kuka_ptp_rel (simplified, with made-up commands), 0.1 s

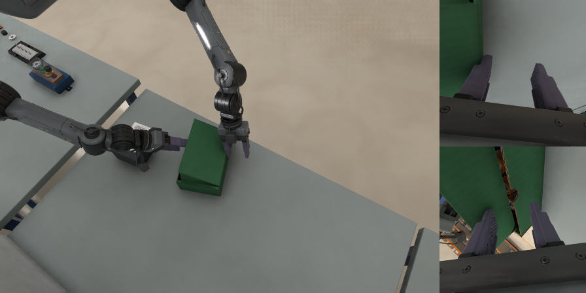R joints -21 9 -10 95 -29 -24 -77, 376 -88 97, 55 52 -65, -67 -19 -72, 46. L joints 45 2 -71 40 -36 -25 21, 570 -18 76, 28 -28 -92, 94 27 20, 55. Torso joints 650. Base. Camera 772 -412 932, -28 40 -87, 89 46 -7

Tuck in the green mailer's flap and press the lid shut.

R: PTP_REL {A1 0.21, A2 -0.05, A3 -0.23, A4 -1.37, A5 0.44, A6 1.01, A7 -0.60}
R: GRIP(46.3)
L: PTP_REL {A1 -0.02, A2 0.04, A3 0.00, A4 0.05, A5 -0.01, A6 -0.02, A7 0.01}
L: GRIP(55.9)
